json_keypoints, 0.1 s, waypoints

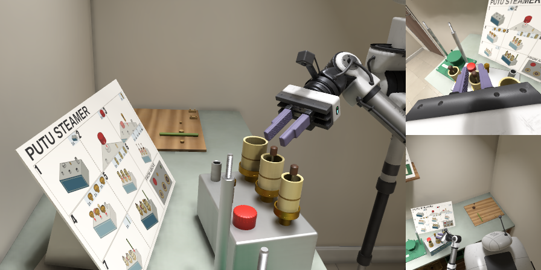R 538 396 235, 55 72 -43, 79 -61 0, 23. Camera 585 1030 473, 13 -92 -37, -99 -16 6
{"arm": {"points": [472.4, 309.6, 285.9, 520.8, 409.1, 234.7, 555.3, 382.8, 234.5]}}

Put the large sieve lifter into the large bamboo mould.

{"arm": {"points": [506.1, 247.4, 343.9, 553.0, 347.4, 291.2, 591.3, 317.8, 291.2]}}
